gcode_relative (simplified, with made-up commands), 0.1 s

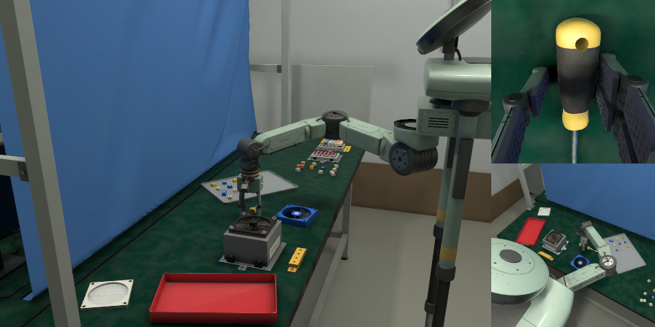R 761 31 18, 0 0 -100, 100 7 0, 44. Base. Camera 257 1463 712, 32 -89 -31, -94 -33 -2

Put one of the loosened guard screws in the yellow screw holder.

G91 G1 X0.0 Y0.0 Z0.0 A0.0 B0.0 C0.0 S44.4
